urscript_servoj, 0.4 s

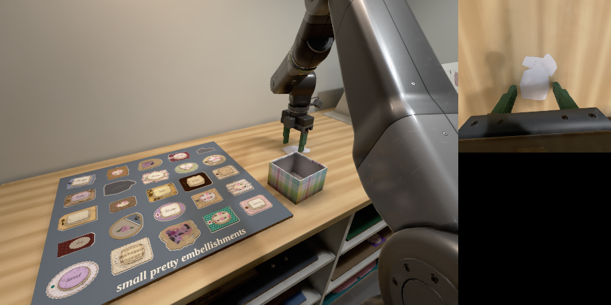R joints 26 61 59 0 60 63, 610 -339 25, 0 0 -100, -100 -2 0, 68. Torso joints 461. Base. Camera 84 215 403, 77 -41 -49, -48 -88 -1
servoj([0.4488, 1.0684, 1.0245, -0.0062, 1.0458, 1.1013])
rq_move(98)
set_torso([0.461])
set_base([0.000, 0.000, 0.0000])

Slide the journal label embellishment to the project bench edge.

servoj([0.4473, 1.0843, 1.0345, -0.0063, 1.0189, 1.1027])
